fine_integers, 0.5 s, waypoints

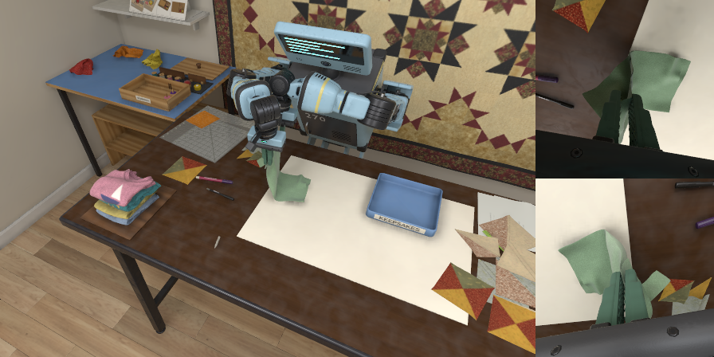R 578 -42 162, -10 -2 -99, 15 -99 0, 4. L 466 -61 164, 17 2 -98, -14 99 -1, 11. Base. Camera 1364 378 900, -65 -35 -68, -46 89 -1
57773,-4157,16214,31160,2351,-1658,392,46614,-6076,16372,-2132,29587,108,1099,0,0,0

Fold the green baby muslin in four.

58161,-4316,12862,31097,2723,-1645,544,46917,-6560,13016,-2490,29570,161,649,-58,38,2
